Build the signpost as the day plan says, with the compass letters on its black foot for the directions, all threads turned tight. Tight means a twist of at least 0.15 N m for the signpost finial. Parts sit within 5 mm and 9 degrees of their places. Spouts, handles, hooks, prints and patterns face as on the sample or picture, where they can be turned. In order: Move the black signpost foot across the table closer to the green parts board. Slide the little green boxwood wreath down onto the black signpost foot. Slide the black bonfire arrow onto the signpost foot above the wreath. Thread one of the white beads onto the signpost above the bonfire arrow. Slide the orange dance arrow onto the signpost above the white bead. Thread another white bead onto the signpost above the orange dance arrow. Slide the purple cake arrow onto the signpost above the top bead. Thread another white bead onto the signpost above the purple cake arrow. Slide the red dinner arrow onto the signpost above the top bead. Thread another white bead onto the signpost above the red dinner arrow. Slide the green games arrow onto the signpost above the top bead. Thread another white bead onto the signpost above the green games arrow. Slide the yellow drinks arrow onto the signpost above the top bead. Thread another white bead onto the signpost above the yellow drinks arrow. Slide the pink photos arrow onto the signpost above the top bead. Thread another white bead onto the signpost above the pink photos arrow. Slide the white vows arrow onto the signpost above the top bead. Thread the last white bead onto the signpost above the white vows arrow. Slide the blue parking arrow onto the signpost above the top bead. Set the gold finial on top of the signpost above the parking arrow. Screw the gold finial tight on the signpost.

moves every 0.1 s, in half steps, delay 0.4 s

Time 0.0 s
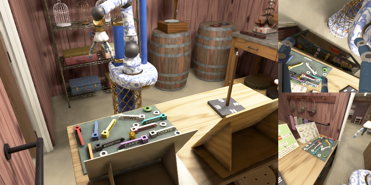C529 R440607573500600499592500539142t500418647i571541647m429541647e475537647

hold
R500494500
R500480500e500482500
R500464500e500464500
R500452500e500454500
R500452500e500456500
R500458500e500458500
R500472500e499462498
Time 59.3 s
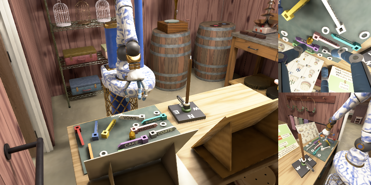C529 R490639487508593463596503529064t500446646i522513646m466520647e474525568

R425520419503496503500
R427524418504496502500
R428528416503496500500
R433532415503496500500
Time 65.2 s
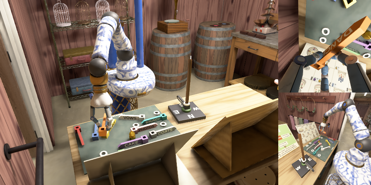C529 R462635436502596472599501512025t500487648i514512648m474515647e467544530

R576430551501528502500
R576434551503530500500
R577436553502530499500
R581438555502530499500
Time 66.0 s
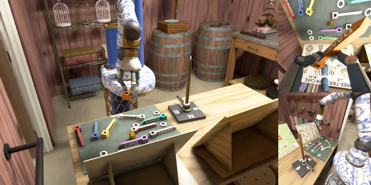C529 R491606458491596475595501470025t500487648i514512648m474515647e481530553

R588454560500530500500
R588460560503530500500
R588464560502528499500
R589468561502528499500
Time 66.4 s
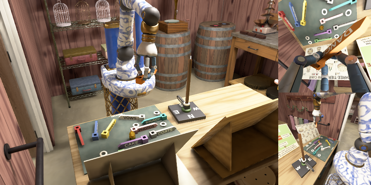C529 R508594470486596477587501451025t500487648i514512648m474515647e485528559

R589472561500530500500
R591476563501530502500
R592482564502528499500
R592488564502528499500
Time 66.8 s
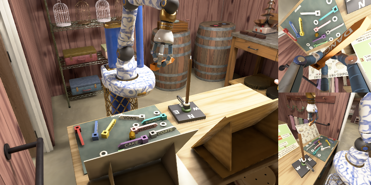C529 R526586483482597481575501434025t500487648i514512648m474515647e491529561

R591494563502530499500
R592500564502530499500
R591508563500528500500
R586512561500526500500
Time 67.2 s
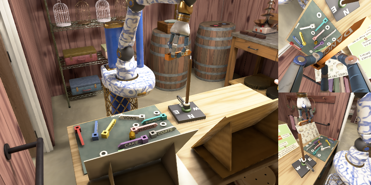C529 R544581497479597486559501420025t500487648i514512648m474515647e500532559

R568512548500522500500
R545510533502516499500
R521506516502508499500
hold
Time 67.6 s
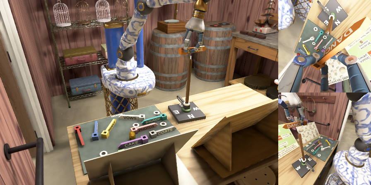C529 R561581508477597490544501410025t500487648i514512648m474515647e509536558

R500500500
hold
R500502500
R499516498503494500500
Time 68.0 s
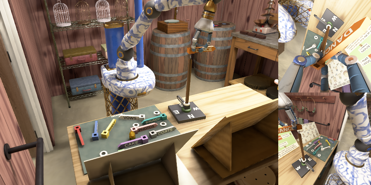C529 R572583516475597494532502405025t500487648i514512648m474515647e517541558

R499532498504490499500
R499536498504492499500
R498532501
R500528503
R501526502
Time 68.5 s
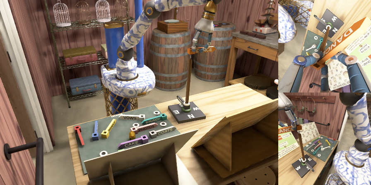C529 R571586516476597494535503406025t500487648i514512648m474515647e516540558

R500528500
R500538500
R500558500
R500580500
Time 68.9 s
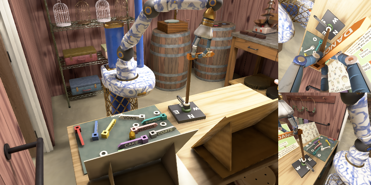C529 R571593516476597495537504407025t500487648i514512648m474515647e516540558

R500594500
R500596500
R500596500
R500598500
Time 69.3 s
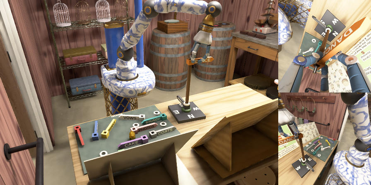C529 R571603516476597495537504407025t500487648i514512647m474515647e515540558

R500600500
R500596500
R500598500
R500596500
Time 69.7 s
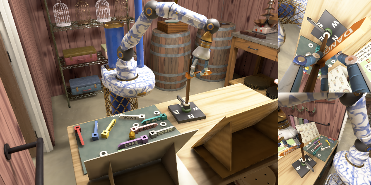C529 R572623516476597495537505407025t500487648i514512647m474515647e518542556

R500584500
R500570500
R498550501
R500532500
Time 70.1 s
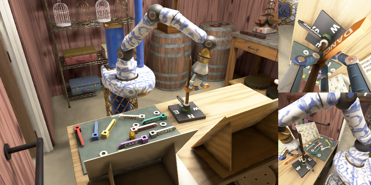C529 R572644516476597495537505407025t500487648i514512647m474515647e524548553

R500514500
hold
hold
hold
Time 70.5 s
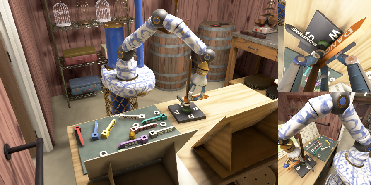C529 R572657516476597495537505407025t500487648i514512647m474515647e527552551

hold
Rt500508497i498496499m502496499
Rt500501500i499500500m501500500
Rt500499500i501500500m499500500
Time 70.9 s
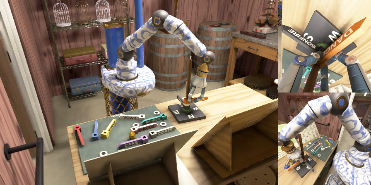C529 R572659516476597495537504407025t500487648i514512647m474515647e527552551

R501496502t500498500i502500500m498501500
R512482505t500498499i503500500
R525466511500498500500t500498499i503501500m497501500
R535456530500494503500t500489498i508502499m493504499
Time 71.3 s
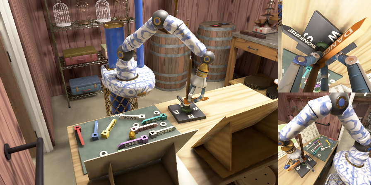C529 R572658516476597495537504407027t500486649i514513648m473516647e527552551

R537458555498486504500t500483499i511504499m489506500
R523470582498478507500t500485499i512504499m490506500
R498482595496474508500i508502499m495503500
R457496580495472509500i504501500m499500500
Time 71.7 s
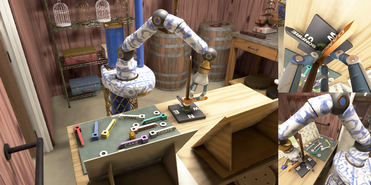C529 R576653519476597495538505408036t500481648i518514648m470518647e528552553

R424502552495470509500m502499500
R404508509496470508500m503498500
R402514475496472508500m504498500
R404518450495472509500m504498500
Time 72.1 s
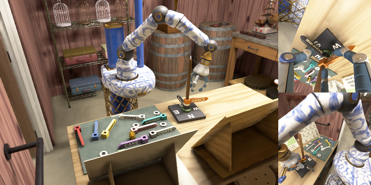C529 R576649536472595487554504416059t500466647i529517646m461522647e526546563

R411520439495470509500i500499500m504497500
R420522428494470508500m505497500
R429524424494472508500m505497500
R438526416491472508500
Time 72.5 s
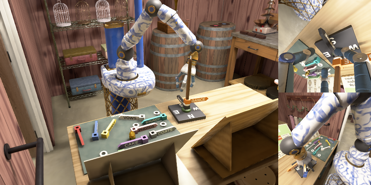C529 R556651533471593477570505429057t500466647i529518647m465520647e517538565

R446528412491470508500
R456530406491470505500
R465532401491472505500
R477534400493480504500
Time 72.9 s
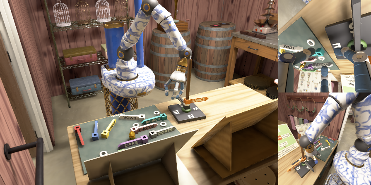C529 R541657517472590467583506445053t500466647i530517647m470517647e513537562

R488532401496490501500
R498526416497496500500
R503520438
R503510466
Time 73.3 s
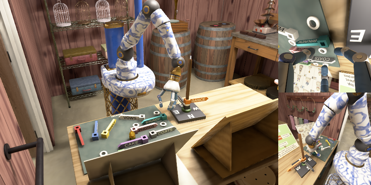C529 R534663497476587457592506462052t500466647i530517647m471517647e516541554

hold
R502500499
hold
hold
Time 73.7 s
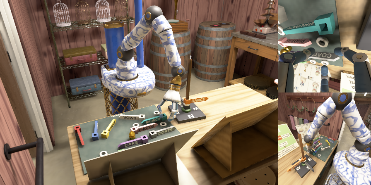C529 R534668483477587456593506463052t500466647i530517647m471517647e518547547

hold
Rt500478500i491495502m483510501
Ri490495502m480512502
Ri489494500m480512500
Ri487492497m484509499
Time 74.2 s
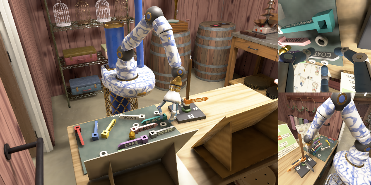C529 R534668483477587456593506463052t500466647i530517647m471517647e518547547

Ri486492496m487507499
Ri487492496m490505500
Ri489494496m493504500
Rm493504500
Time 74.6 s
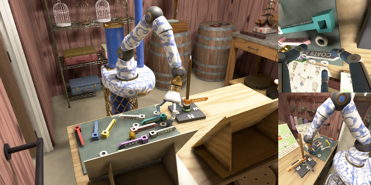C529 R534668483477587456593506463074t500445647i519511648m451528648e518547547

Rm493504499
Rm493504499
Rm493504498
Rm494504498
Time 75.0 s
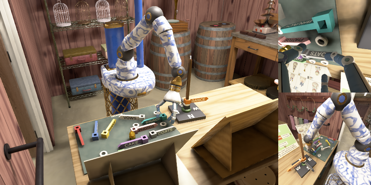C529 R534668483477587456593506463072t500444647i505503644m438535648e518547547

R500504500m497502499
R500526500
R500548500
R500550500
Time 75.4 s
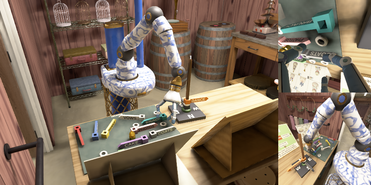C529 R534668483477587456593506463078t500444647i502501643m429540646e518547547

R500538500
R500520500
hold
Ri500500501
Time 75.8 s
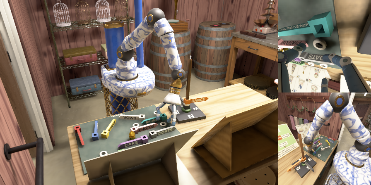C529 R534674483477587456593506463079t500444647i502501643m427542646e523552545

Ri501501502
Rt500513500i501501501
hold
Rt500512500i502501501
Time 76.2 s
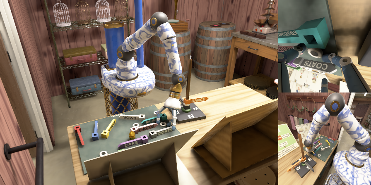C529 R534678483477587456593506463079t500444647i501501643m427542646e525554545

R500502500t500513499i503501501
Rt500514498
Rt500514497i503499500
Rt500515497i503497500
Rt500514497i503494500
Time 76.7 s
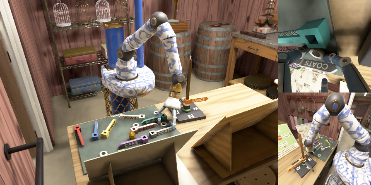C529 R534678483477587456593506463073t500455647i502502643m427542646e524554545

Ri502493500
Ri500492500
hold
Rt500512498
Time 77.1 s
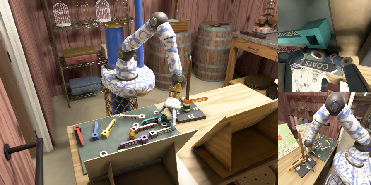C529 R533678484477587456593506463071t500459646i502505643m427542646e524554545

hold
Rt500502500
R500502497t500501500i501495499
R500500497
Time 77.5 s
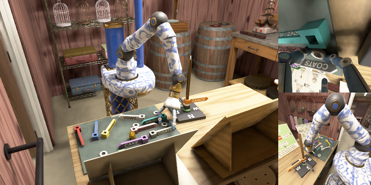C529 R534678484477587456593506463071t500459647i501505644m427542646e524554545

R499496498
R500488500t500504500i500496500
R500468500
R500444500500504497500
R498422501504524486500
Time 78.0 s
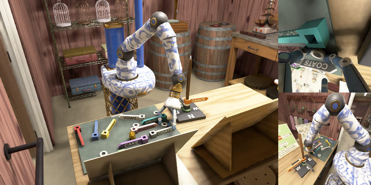C529 R534678483477587456593506463072t500457647i502504644m427542646e524553545

R498410504507546474500
R499406506507560468500
R504404507509568467500
R505406509513572469500
